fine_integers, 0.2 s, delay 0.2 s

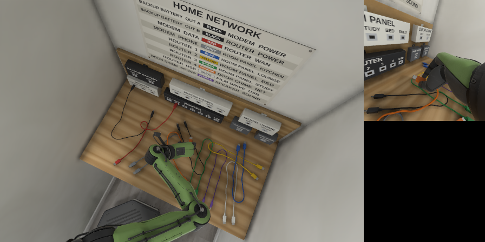R 337 -558 926, 24 -38 -89, -42 -87 26, 3, tips 17 34 125, 16 59 125, 7 45 63, -10 43 56. Base. Camera 109 -433 2063, 29 -11 -95, -37 -93 -1
33685,-55795,92567,27133,-5414,4535,337,1652,3389,12450,1563,5947,12542,657,4505,6274,-990,4300,5552,0,0,0

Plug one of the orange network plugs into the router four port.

36113,-61545,89704,26179,-8570,6484,0,1750,5189,11850,1863,4247,11842,653,4507,6290,-986,4248,5562,8,0,3
